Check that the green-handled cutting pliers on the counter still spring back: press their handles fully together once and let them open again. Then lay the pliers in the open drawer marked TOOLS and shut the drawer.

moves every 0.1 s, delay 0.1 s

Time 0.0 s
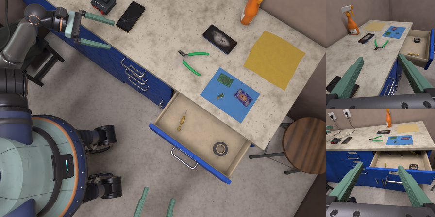C579 R497688219529538588588525460080e432715147 L455688351593536492490503401080e353705319

hold
L505505507500498503500
L513513517501496507500
L521521526501494511500
L527527531501492515500
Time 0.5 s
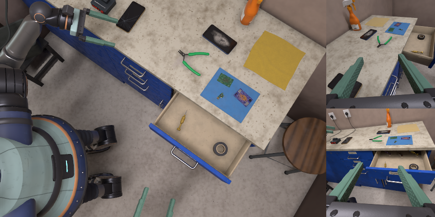C579 R497688219529538588588525460080e432715147 L459692356590543495494503400080e354703323

L531530528501492517500
L535530521500494517500
L534527513498496517500
L529521505498498515500e534480533
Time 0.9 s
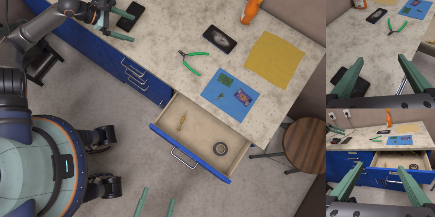C579 R497688219529538588588525460080e432715147 L476706366575566502502501400080e368693346

L526517500498500513500e541497518
L528514496498501512500e551511507
L531511492498503513500e558510505
L532507490498504514500e557501505
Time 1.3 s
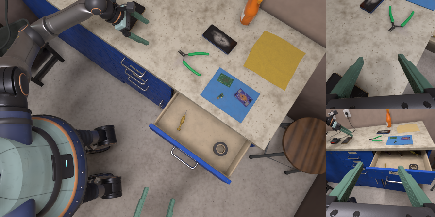C579 R497688219529538588588526460080e431715147 L487713365562578499501498400080e383693351

L534502487499505514500e558491505
L535499486499507514500e561487500
L535493485500508513500e562485494
L536487483502509514500
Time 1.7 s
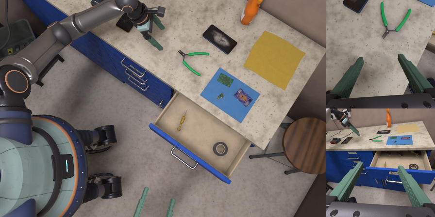C579 R497688219529538588588525460080e432715147 L502714359543590492492495400080e409691352

L535482484504509514500
L533478486504510514500
L531475487505510513500
L529473488506510512500
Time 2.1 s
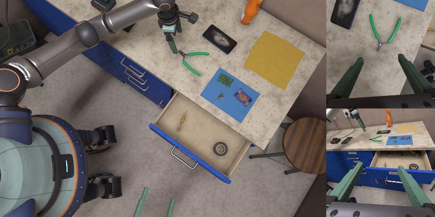C579 R497688219529538588588525460080e431715147 L517706352521598492477497403080e437679346

L524476491505508510500
L518481493504506508500
L511488496503504505500
hold
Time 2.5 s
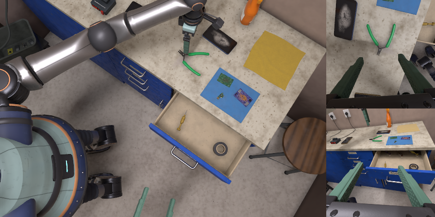C579 R497688219529538588588525460080e431715147 L526697347505600498466499406080e456659333

hold
hold
hold
R500502500 L500502500
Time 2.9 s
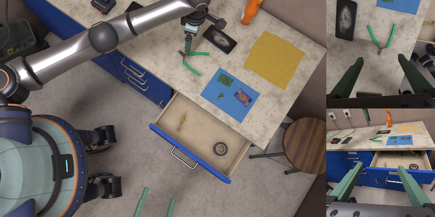C579 R497688219529538588588526460080e431715147 L527696347505600498465500406080e457656331

R500509500e500509500 L500509500e500509501
R500517500e501518500 L500517500e500517501
R500523500e500523500 L501523500e500523500
R500524500e498522500 L501524500e500523500
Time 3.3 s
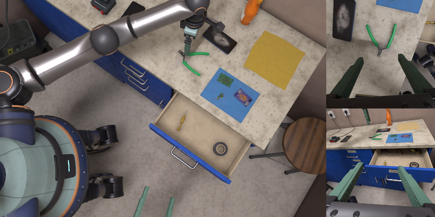C579 R497694219529538588588526460080e431719147 L527702347505600498465500406080e457660331

R500524500e498522500 L500524500e499523500
R500518500e502520500 L500518500e500520500
R500511500e504515500 L500511500e500513500
hold
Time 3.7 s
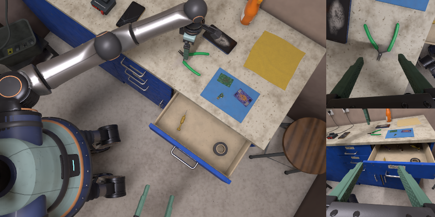C579 R497703219529538588588526460080e431728147 L527711347505600498465500406080e457670331

hold
hold
hold
hold
L501511497
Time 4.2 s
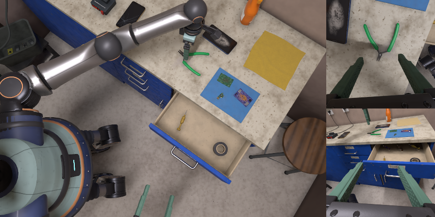C579 R497703219529538588588525460080e432730147 L527711347505600498465500406080e457671331

L502523495
L504532493
L504533493
L503529495500501500500
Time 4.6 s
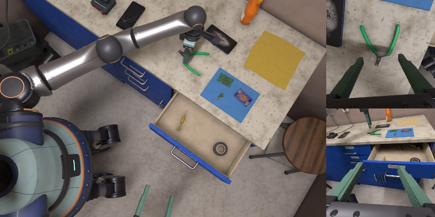C579 R497703219529538588588526460080e432730147 L528720345505600498465500406080e457676331

L502523497
L501518498
L501513499
L501507500
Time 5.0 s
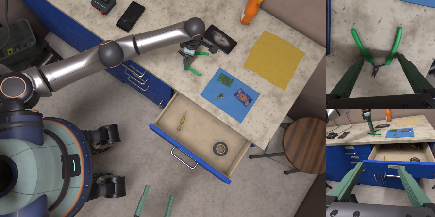C579 R497703219529538588588526460080e432730147 L529730344505600498465500406080e457681329

hold
hold
L500500500500500500497
hold
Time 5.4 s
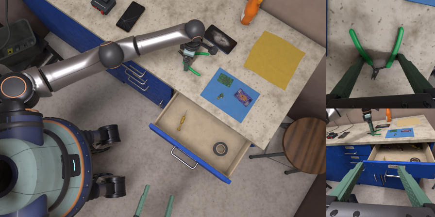C579 R497703219529538588588526460080e431730147 L529732344505600498465500406080e457681329

L500500500500500500497
hold
L500499500500500500497
hold
